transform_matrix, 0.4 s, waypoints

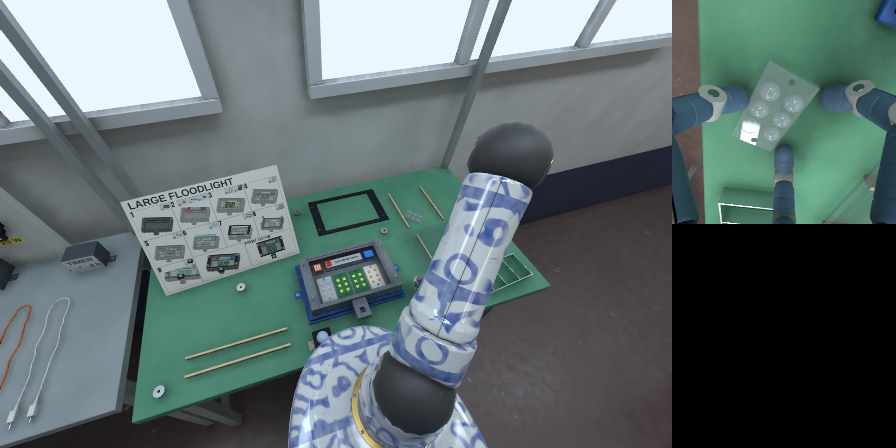R 287 -265 807, -2 -1 -100, 97 -26 -2, 60, tips 0 -38 139, 33 19 138, -33 19 139. Base. Camera 13 129 1605, 61 -19 -77, -29 -96 0
matrix: 0.258 0.966 -0.023 0.287 0.966 -0.258 -0.005 -0.265 -0.011 -0.021 -1.000 0.807; gripper: 0.060; thumb: 0.000 -0.038 0.139; index: 0.033 0.019 0.138; middle: -0.033 0.019 0.139
base: 0.000 0.000 0.000

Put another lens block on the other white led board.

matrix: 0.258 0.966 -0.027 0.286 0.966 -0.258 -0.004 -0.264 -0.010 -0.025 -1.000 0.804; gripper: 0.052; thumb: 0.000 -0.034 0.137; index: 0.028 0.016 0.137; middle: -0.028 0.017 0.138
